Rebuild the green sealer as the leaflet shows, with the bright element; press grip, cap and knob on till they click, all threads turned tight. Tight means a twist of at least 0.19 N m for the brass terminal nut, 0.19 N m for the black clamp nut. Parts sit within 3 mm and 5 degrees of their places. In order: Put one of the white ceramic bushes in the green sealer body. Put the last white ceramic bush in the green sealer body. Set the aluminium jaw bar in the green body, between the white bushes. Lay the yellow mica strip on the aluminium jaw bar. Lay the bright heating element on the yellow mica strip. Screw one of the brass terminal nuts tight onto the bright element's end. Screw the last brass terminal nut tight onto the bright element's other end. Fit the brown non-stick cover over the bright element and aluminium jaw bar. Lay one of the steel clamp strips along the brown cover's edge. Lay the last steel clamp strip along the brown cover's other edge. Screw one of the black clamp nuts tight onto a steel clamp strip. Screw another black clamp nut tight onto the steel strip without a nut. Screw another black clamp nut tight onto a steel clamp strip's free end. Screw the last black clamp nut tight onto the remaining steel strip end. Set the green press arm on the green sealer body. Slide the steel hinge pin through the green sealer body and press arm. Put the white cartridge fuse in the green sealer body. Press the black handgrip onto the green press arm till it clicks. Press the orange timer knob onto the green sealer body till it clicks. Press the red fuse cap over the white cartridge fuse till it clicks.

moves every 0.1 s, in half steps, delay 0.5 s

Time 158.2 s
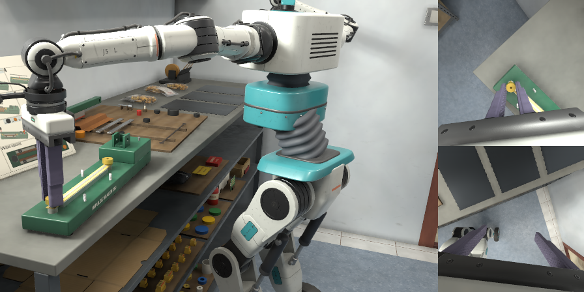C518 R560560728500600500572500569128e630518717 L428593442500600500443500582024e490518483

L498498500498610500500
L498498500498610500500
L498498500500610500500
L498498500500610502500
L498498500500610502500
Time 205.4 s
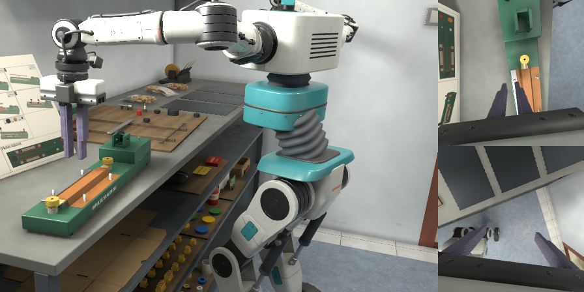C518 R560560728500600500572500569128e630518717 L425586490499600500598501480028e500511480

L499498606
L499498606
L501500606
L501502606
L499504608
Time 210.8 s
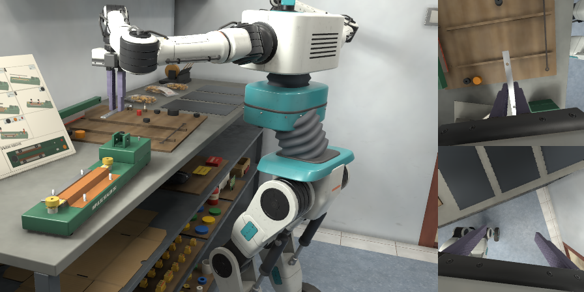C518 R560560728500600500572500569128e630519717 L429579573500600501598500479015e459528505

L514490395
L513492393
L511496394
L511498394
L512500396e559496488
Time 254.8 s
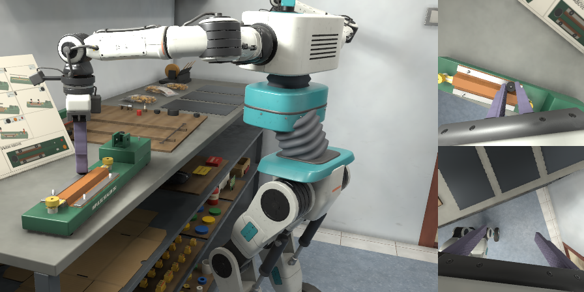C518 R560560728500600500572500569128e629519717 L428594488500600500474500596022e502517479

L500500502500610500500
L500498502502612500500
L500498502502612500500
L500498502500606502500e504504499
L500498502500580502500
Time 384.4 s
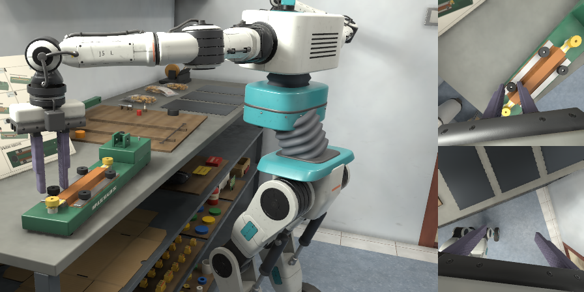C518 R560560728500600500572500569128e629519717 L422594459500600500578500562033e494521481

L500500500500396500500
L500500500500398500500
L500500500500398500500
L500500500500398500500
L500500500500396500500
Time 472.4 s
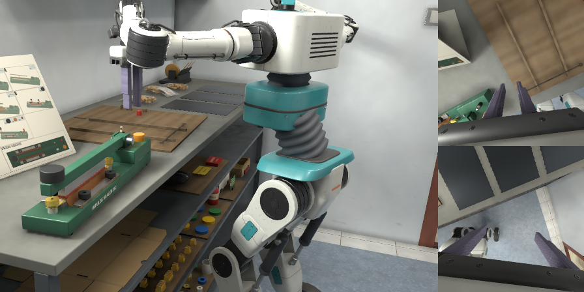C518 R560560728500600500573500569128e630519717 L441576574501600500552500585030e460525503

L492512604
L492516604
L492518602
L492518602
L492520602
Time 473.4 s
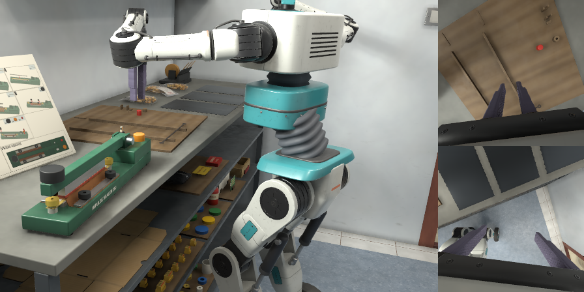C518 R560560728500600500573500569128e630519717 L435582630501600500552500585030e441533558

L489532547
L491526526
L496518511
L498510502
hold
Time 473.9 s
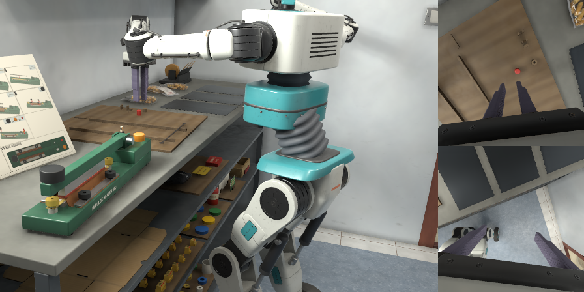C518 R560560728500600500573500569128e630519717 L433589656501600500552500585030e447533584

L498502498
hold
hold
hold
L498510500e498496502
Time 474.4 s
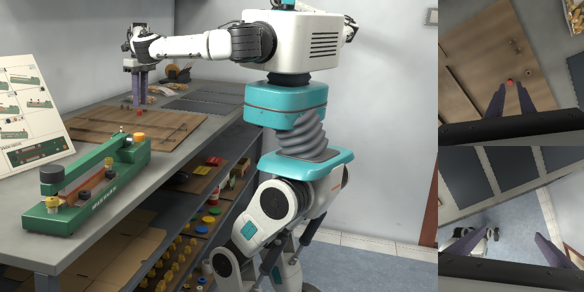C518 R560560728500600500573500569128e630519717 L432595663500600500553500585030e451535591

L496524501
L496532501
L498536500
L500524502
L500512500
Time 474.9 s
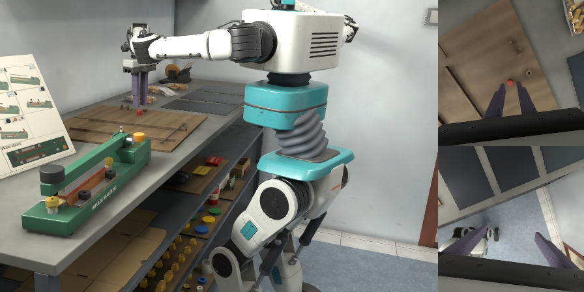C518 R560560728500600500573500569128e630519717 L431596663500600501553499585030e450535590

hold
L500500500
L500500500500500500470
hold
hold
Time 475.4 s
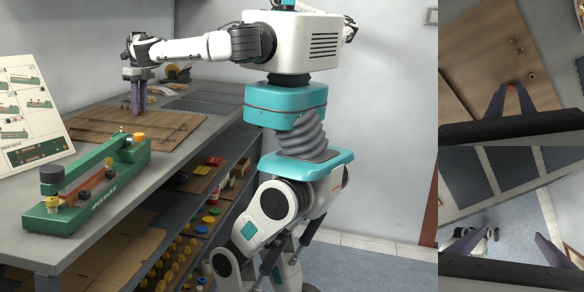C518 R560560728500600500573500569128e630519717 L431603663500600500553499585030e451538591

hold
hold
hold
hold
hold
L502480498
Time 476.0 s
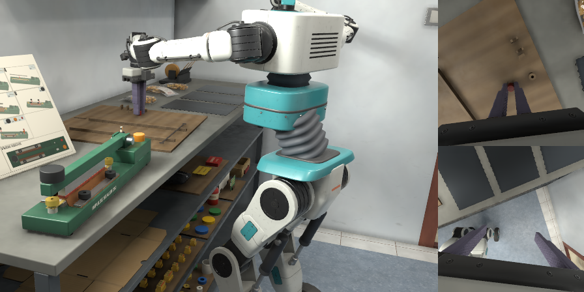C518 R560560728500600500573500569128e630519717 L431603663500600500553499585017e451538591

L502460489
L501448465
L504450440
L506454419
L507460405
L508466398e477490405
L508472396e484488401
L507474394
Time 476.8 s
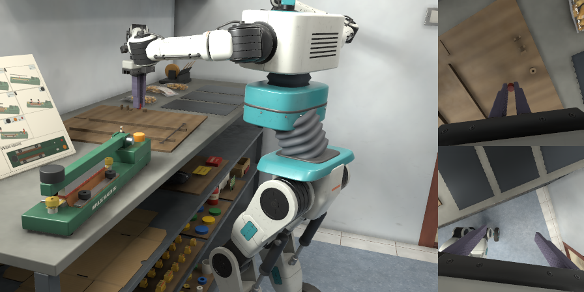C518 R560560728500600500573500569128e630519717 L431595658500600501553499585017e448536587

L507478394
L507480394
L509482392
L509484392
L507484393
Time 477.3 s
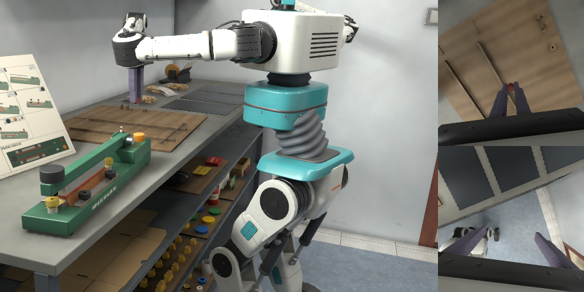C518 R560560728500600500573500569128e630519717 L433585632499600501553499585017e442533561

L507486393
L509488392
L509488392
L507490393
L507492394
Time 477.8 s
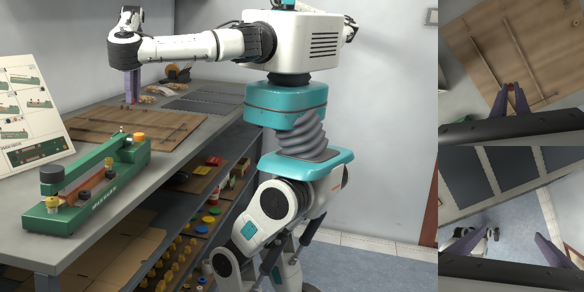C518 R560560728500600500573500569128e630519717 L435580603499600501553499585017e444531533

L507492394
L509492394
L507494394e587476436
L507498403e582484449
L507500413
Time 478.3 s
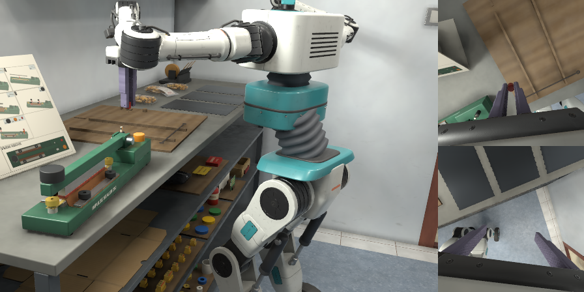C518 R560560728500600500573500569128e630519717 L437576574500600501553499585017e458526506

L504502430
L504506448
L502510471
L500512490
hold
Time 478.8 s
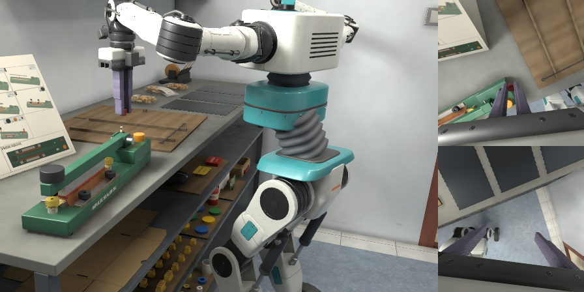C518 R560560728500600500573500569128e630519717 L440575546500600501553499585017e481519487

hold
hold
L500502500
L502506500
L502508500
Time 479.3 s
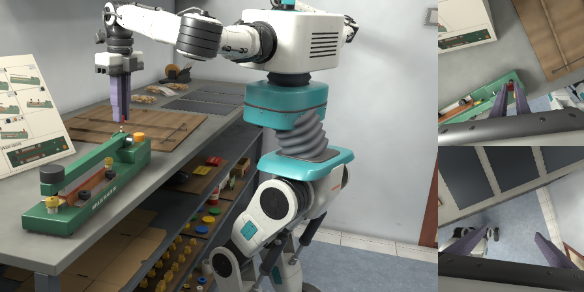C518 R560560728500600500573500569128e630519717 L440577537500600500553499585017e492516482

L500508502
L500508502
L500510500
L500512498
L500512500
L500510500
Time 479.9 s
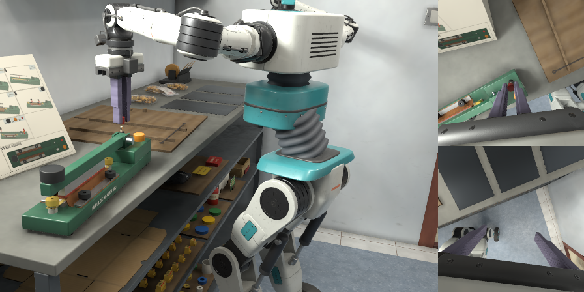C518 R560560728500600500573500569128e630519717 L441578537500600500553500585017e492516482

L500510500
L502512500
L502510500
L500504500
hold
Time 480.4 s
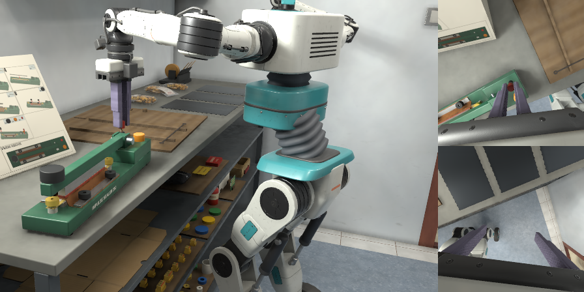C518 R560560728500600500573500569128e630519717 L441581537500600500553499585017e492516482

hold
hold
L498504500
L498506500
L500508500
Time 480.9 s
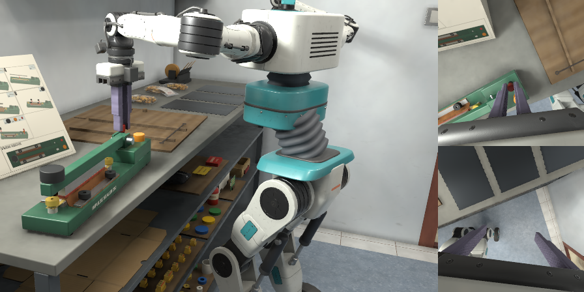C518 R560560728500600500573500569128e630519717 L441583537500600500553500585017e492516482

L500510500
L500512500
hold
L498512500
L500514500
L500516500
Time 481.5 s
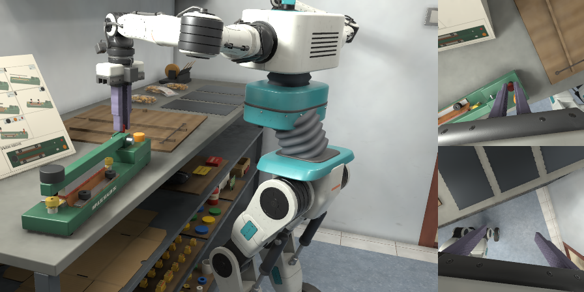C518 R560560728500600500573500569128e630519717 L441583537500600500553500585017e492516482

L500518500
hold
L500520500
L500522502
hold
hold
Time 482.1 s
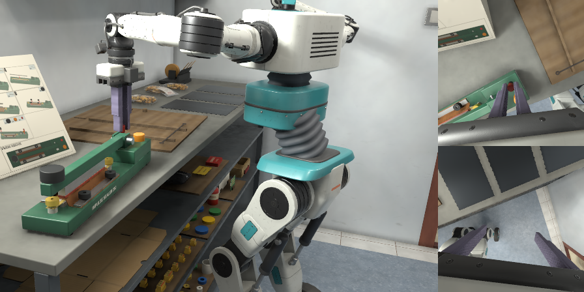C518 R561560728500600500573500569128e630519717 L441583537500600500553500585017e492516482

hold
L500506500
L500498500
L500494500
hold
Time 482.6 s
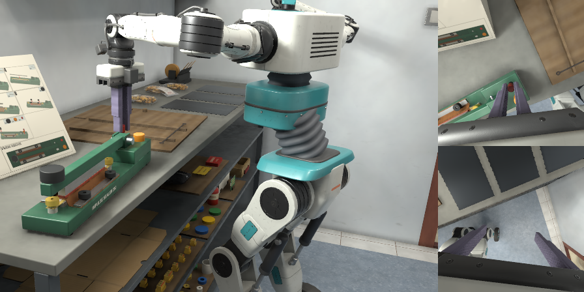C518 R561560728500600500573500569128e630519717 L441584537499600500553500585017e492516482

hold
L500500500
hold
hold
hold
L500500500500500500510
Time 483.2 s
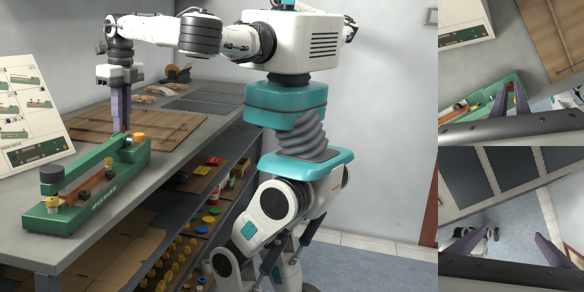C518 R560560728500600500573500569128e630519717 L441584537500600500553500585017e492516482

hold
hold
hold
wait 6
L500494500
L500478500
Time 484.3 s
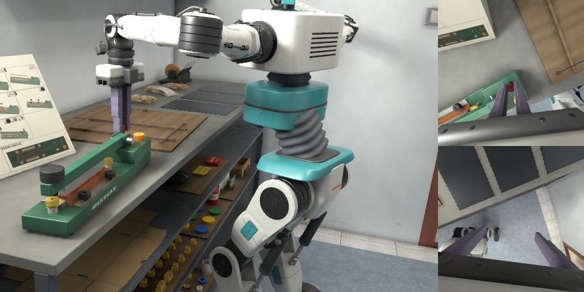C518 R560560728500600500573500569128e630519717 L441584537500600500553500585017e492515482

L500458500
L497442496500498500500
L494432489500494500500
L487426478500490498500
L481424465500486498540
L474428454500484500540e503472504
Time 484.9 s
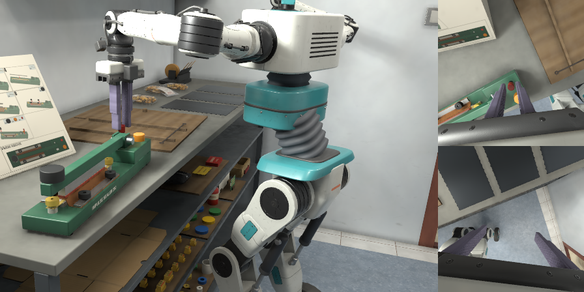C518 R560560728500600500573500569128e630519717 L441581537500600500553500585027e492515482

L471436449500484500540e509454504
L473446448498484498540e509450506
L474456454498484500540e508452509
L478468462498486500540e508458509
L484480473500490500535e509468506
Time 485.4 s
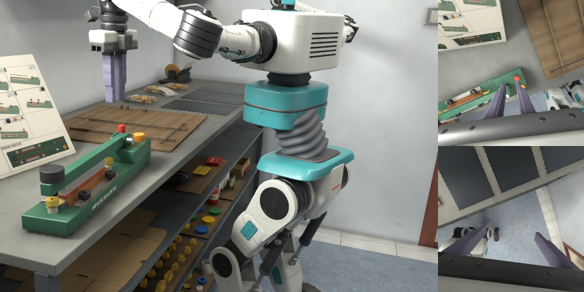C518 R560560728500600500573500569128e630519717 L437561531500600501545499589027e491515483

L491490484500492502500e509476504
Le507484503
L498500498
hold
L500500500
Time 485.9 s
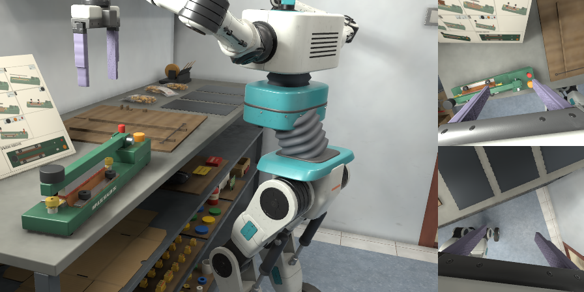C518 R560560728500600500573500569128e630519717 L431549519501600500532500595123e493503484

hold
hold
hold
hold
hold
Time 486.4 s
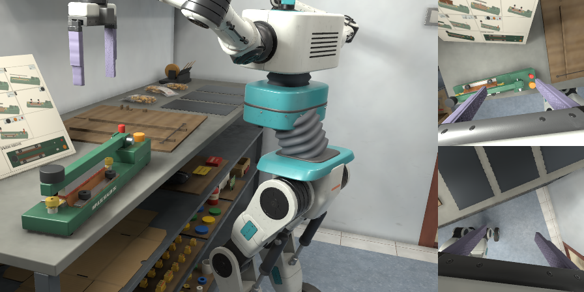C518 R560560728500600500573500569128e630519717 L430548517500600500529500596128e495500485

hold
hold
hold
hold
hold
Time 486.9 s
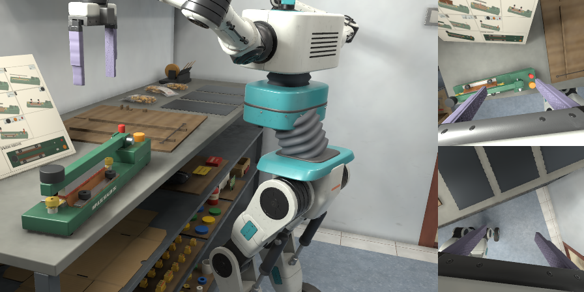C518 R560560728500600500573500569128e630519717 L430548517500600500530500596128e495500485

done
